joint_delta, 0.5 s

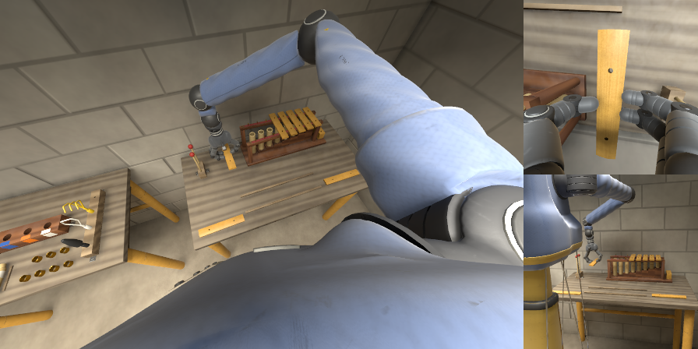R joints 90 13 -116 91 -70 -4 73, 747 -4 165, 2 -11 -99, -8 99 -11, 32, tips 0 -30 159, 15 25 159, -15 25 159. Torso joints 907. Base. Head -16 58. Camera 125 -22 928, 50 -14 -85, -28 -96 0

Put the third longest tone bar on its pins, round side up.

R552580497515472532434485t500513494i500493498m500493498 T502 B500500500
